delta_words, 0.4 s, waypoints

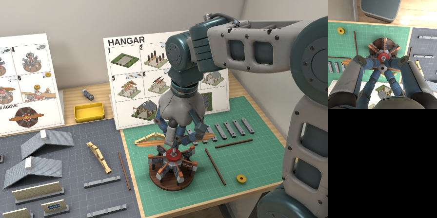R 62 535 467, 0 100 1, -91 0 42, 21, tips 0 -20 157, 20 0 157, 0 20 157, -19 0 157. Base. Camera 688, 3 68 73, 100 -5 0

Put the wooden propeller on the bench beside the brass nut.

R right 147 down 28 away 16 cw 15 close 14t500506497i487500494m500489495r513500494
